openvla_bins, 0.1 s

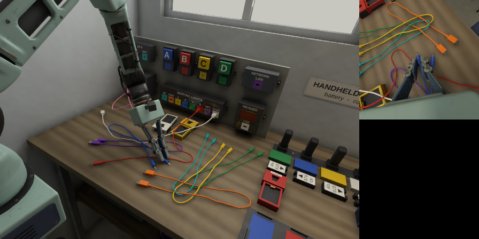R -60 120 726, 34 94 9, -72 32 -62, 11. Base. Camera 1307, 8 -85 -52

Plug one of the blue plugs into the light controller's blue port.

130 129 126 128 128 128 0 128 128 128
